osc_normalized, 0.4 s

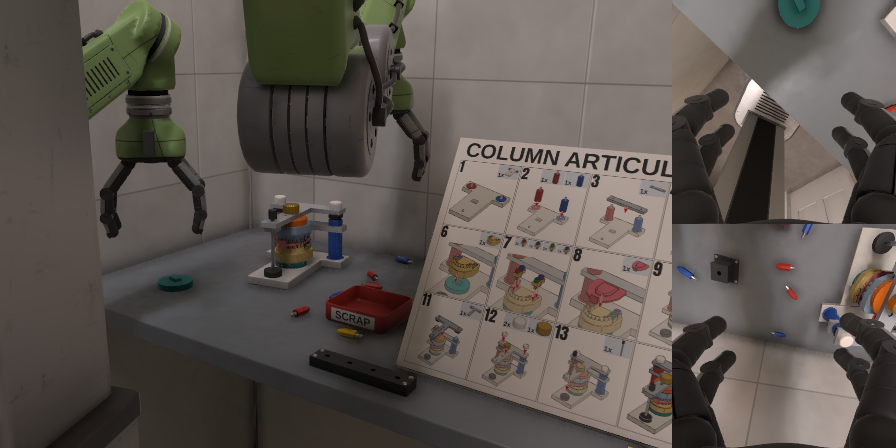R 607 -160 194, 9 -1 -100, 5 100 -1, 100, tips 18 -59 147, 18 57 147, -18 57 147, -18 -57 147. L 388 120 134, 0 0 -100, 47 -88 0, 99, tips 18 58 147, 18 -57 147, -18 -57 147, -18 57 147. Base. Camera -383 -356 364, 93 26 -25, 27 -96 1

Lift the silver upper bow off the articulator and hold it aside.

[-0.080, 0.643, -0.136, -0.010, -0.189, -0.093, -0.15, 0.000, 0.060, -0.001, 0.000, -0.082, -0.002, 0.000, -0.082, -0.002, 0.000, 0.084, -0.002, 0.131, 0.027, -0.017, 0.001, 0.008, 1.000, -0.26, 0.000, -0.060, 0.001, 0.000, 0.037, 0.000, 0.000, 0.037, 0.000, 0.000, -0.036, 0.000, 0.000, 0.000, 0.000]
